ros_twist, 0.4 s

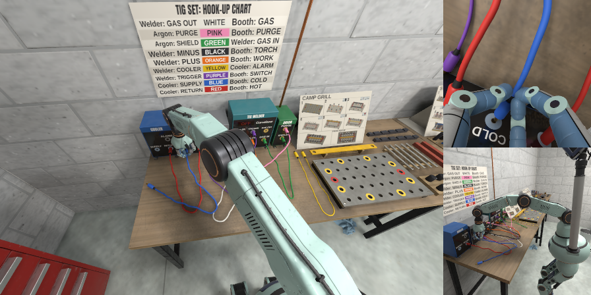R 617 307 72, 9 -1 -100, 4 100 0, 2, tips 0 -15 146, 4 3 147, -5 4 143. Base. Head -8 46. Camera 49 199 685, 69 -10 -72, -14 -99 0

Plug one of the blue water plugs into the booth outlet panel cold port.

twist: {linear: {x: -0.013, y: -0.002, z: -0.002}, angular: {x: 0.00, y: 0.00, z: 0.00}}
gripper: {position: 0.027}
thumb: {thumb_x: 0.000, thumb_y: 0.003, thumb_z: -0.003}
index: {index_x: -0.003, index_y: 0.000, index_z: -0.003}
middle: {middle_x: 0.003, middle_y: -0.002, middle_z: -0.003}
cmd_vel: {linear: {x: 0.001, y: 0.000}, angular: {z: -0.002}}
head: {pan: 0.00, tilt: 0.00}
